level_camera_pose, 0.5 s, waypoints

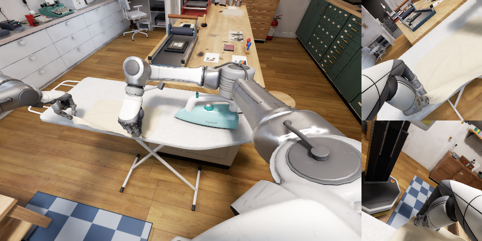R -164 474 387, 0 100 0, -29 0 -96, 0, tips 17 44 135, 18 58 136, 7 48 68, -11 46 60. L -467 474 480, 0 100 -1, -30 -1 -95, 0, tips 17 -44 133, 19 -59 134, 7 -48 68, -11 -46 61. Camera 1413, 0 72 69, 100 0 0
R459619347500600500471500404000t500500500i500500500m500500500r500500500 L383619370500600499470499405000t500500500i500500500m500500500r500500500

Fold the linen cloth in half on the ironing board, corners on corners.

R459618347500600500471500404000t503525489i505473489r500499501 L383618370500600499470499405000t501483493i502516493m500501501r500500501
